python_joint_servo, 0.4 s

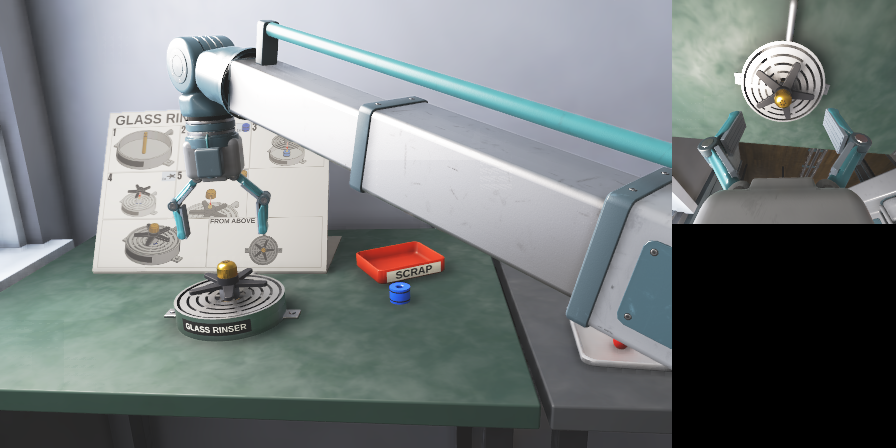R joints 9 104 203 193 0 -104 41, 870 -136 121, 0 0 -100, -77 -63 0, 96. Torso joints 514. Base. Camera 270 370 362, 59 -75 -29, -79 -61 -6
arm.servo_j([0.165, 1.812, 0.203, 0.193, 0.000, -1.815, 0.721])
arm.gripper.move(0.096)
torso.move(0.514)
base.move(0.000, 0.000, 0.000)

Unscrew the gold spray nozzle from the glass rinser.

arm.servo_j([0.163, 1.772, 0.199, 0.189, 0.001, -1.775, 0.972])
arm.gripper.move(0.057)
